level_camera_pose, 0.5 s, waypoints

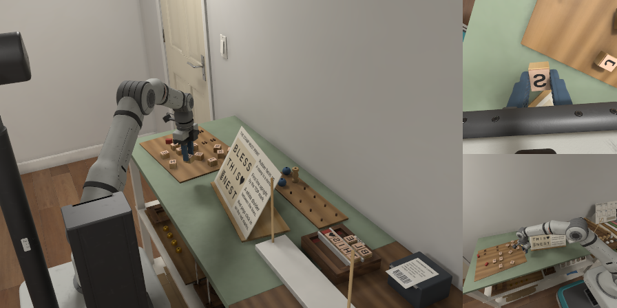R -214 864 1668, 1 100 1, 48 -1 88, 27. Base. Camera 978, -2 46 89, 100 5 0
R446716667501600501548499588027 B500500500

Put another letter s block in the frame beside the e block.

R478693642501600500584499554000
